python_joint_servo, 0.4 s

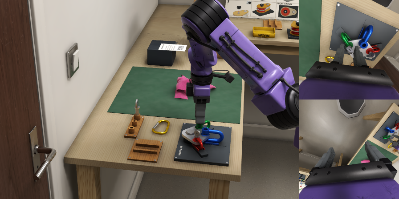R joints 150 37 73 110 101 117 -151, 345 -99 352, 0 0 -100, 0 100 0, 94. L joints 143 31 21 112 -35 -60 115, 466 236 76, -1 0 -100, -87 50 1, 31. Torso joints 761. Camera -700 1032 839, 79 -42 -45, -47 -88 0
right.servo_j([2.617, 0.647, 1.267, 1.920, 1.767, 2.043, -2.643])
right.gripper.move(0.094)
left.servo_j([2.502, 0.543, 0.371, 1.963, -0.616, -1.039, 2.001])
left.gripper.move(0.031)
torso.move(0.761)

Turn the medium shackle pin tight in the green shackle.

right.servo_j([2.618, 0.645, 1.267, 1.918, 1.767, 2.043, -2.643])
left.servo_j([2.569, 0.366, 0.241, 1.965, -0.416, -0.900, 2.560])
